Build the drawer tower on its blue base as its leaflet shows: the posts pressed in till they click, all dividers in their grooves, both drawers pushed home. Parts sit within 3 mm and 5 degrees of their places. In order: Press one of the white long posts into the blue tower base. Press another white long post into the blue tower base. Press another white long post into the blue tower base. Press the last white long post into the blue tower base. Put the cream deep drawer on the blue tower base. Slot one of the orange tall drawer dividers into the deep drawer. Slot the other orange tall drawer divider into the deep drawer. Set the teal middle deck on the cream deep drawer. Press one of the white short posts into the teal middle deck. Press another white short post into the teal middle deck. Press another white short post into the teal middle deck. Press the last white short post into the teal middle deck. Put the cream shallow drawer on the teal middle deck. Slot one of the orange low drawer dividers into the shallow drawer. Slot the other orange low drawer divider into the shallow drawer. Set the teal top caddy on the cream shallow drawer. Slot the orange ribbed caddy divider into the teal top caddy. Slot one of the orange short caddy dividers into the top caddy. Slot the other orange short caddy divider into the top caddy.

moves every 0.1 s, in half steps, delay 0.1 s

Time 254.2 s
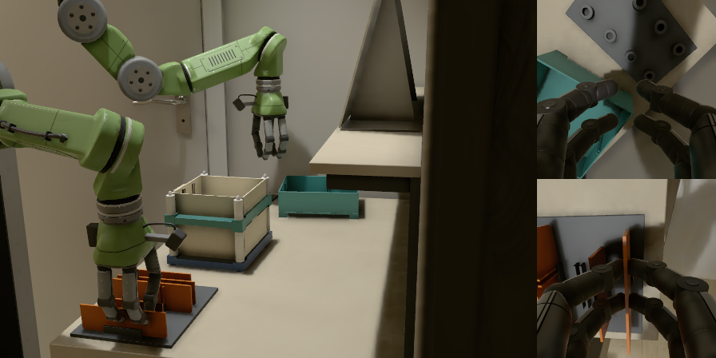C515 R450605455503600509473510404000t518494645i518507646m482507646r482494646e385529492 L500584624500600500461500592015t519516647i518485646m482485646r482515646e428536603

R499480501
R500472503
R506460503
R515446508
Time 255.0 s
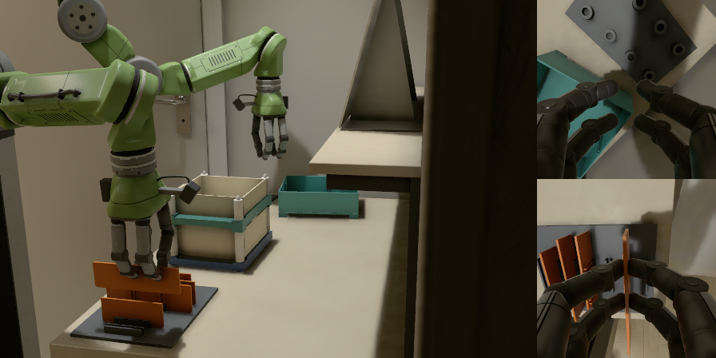C515 R458587462503600508473509404000t518494645i518507646m482507646r482494646e388524493 L500584625500600500461500592015t519516647i518485646m482485646r482515646e428536603

R541448581
R528452591500500500500
R510458598500500500500
R500462602499500501500
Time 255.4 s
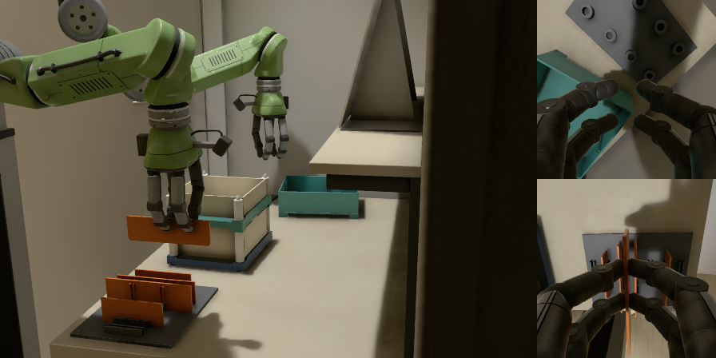C515 R466575482502600507473507404000t518494645i518507646m482507646r482494646e390522495 L500584625500600500461500592015t519516647i518485646m482485646r482515646e428536603

R503464602
R509468602500500500500e508488515
R517472603500502500500e520488517
R524476602499502501500e534490520
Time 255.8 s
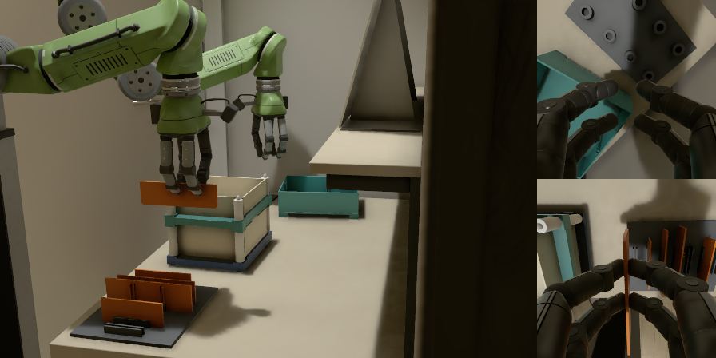C515 R468568505502600505473505404000t518494645i518507646m482507646r482494646e391519499 L500584625500600500461500592015t519516647i518485646m482485646r482515646e428535603

R532480601499500501500e545492524
R534482601e550492528
R534488601499500499500e552490534
R534496601
